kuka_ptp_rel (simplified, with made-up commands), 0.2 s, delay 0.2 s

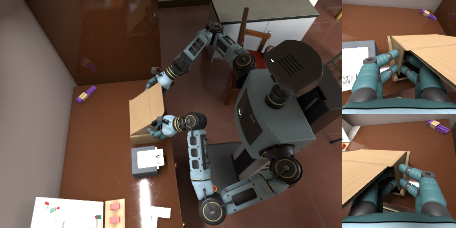R joints 68 77 -60 134 -120 59 -35, 511 -208 129, 74 27 -62, 21 -96 -17, 0, tips 19 -8 129, 19 6 127, -19 8 129, -19 -7 129. L joints 68 21 -65 119 31 -92 163, 508 -27 127, 74 -25 -62, -19 -97 16, 0, tips 19 7 129, 19 -7 128, -19 -8 129, -19 7 129. Torso joints 614. Base. Camera 475 381 944, -6 -50 -86, -99 11 0

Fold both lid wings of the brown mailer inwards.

R: PTP_REL {A1 2.36, A2 -3.60, A3 0.70, A4 -5.30, A5 4.99, A6 5.02, A7 -2.60}
R: SET_ring({ring_x 0.0, ring_y 1.0, ring_z -1.3})
L: PTP_REL {A1 1.20, A2 -1.69, A3 2.78, A4 -4.36, A5 4.79, A6 -1.53, A7 -1.93}
L: SET_ring({ring_x 0.0, ring_y -1.1, ring_z -1.0})
